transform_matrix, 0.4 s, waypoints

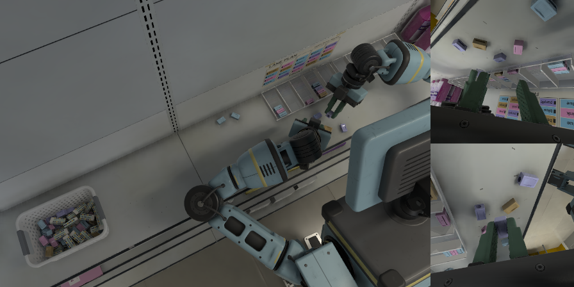R 444 -87 1066, -26 40 -88, -95 -28 15, 16. L 425 8 1097, 39 -57 -72, 78 62 -7, 44. Base. Camera 177 485 2136, 30 -16 -94, -44 -90 1
right matrix: 0.183 -0.949 -0.257 0.444 -0.876 -0.276 0.396 -0.087 -0.446 0.153 -0.882 1.066; gripper: 0.016
left matrix: -0.490 0.779 0.392 0.425 0.536 0.624 -0.569 0.008 -0.687 -0.069 -0.723 1.097; gripper: 0.044
base: 0.000 0.000 0.000

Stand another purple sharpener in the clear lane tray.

right matrix: -0.586 -0.724 -0.364 0.441 -0.759 0.332 0.561 -0.067 -0.285 0.605 -0.743 1.072; gripper: 0.012
left matrix: -0.444 0.804 0.396 0.425 0.544 0.593 -0.593 0.000 -0.712 -0.048 -0.701 1.097
